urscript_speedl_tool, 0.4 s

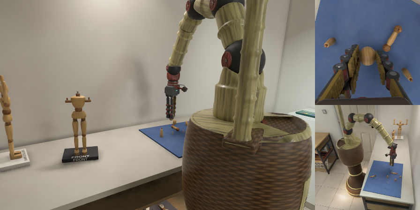R 97 393 1381, 0 100 1, 54 -1 84, 30. Base. Camera 1341, 1 24 97, 100 -3 0

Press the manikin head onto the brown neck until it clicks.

speedl(in_tool([0.074, -0.192, -0.098, -0.01, 0.00, 0.08]), a=5)
rq_move(255)
set_base([0.000, 0.000, 0.000])
